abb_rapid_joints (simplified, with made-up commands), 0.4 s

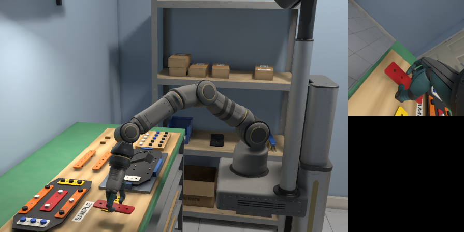R joints -23 47 28 68 6 40 -46, 453 433 57, 0 0 -100, 17 99 0, 20, tips 14 16 91, 14 60 92, 5 37 53. Torso joints 496. Base. Camera 155 1283 608, 15 -94 -30, -99 -16 1
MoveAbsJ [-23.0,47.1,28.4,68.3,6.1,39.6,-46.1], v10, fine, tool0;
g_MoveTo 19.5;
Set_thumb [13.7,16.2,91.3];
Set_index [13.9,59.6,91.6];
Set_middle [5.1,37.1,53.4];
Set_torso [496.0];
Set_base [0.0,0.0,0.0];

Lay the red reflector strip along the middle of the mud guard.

MoveAbsJ [-16.7,30.2,23.4,91.8,9.8,26.7,-34.0], v300, fine, tool0;
g_MoveTo 4.5;
Set_thumb [13.8,23.2,88.8];
Set_index [15.3,50.8,88.5];
Set_middle [5.1,37.5,52.6];
Set_base [0.0,-0.1,0.0];
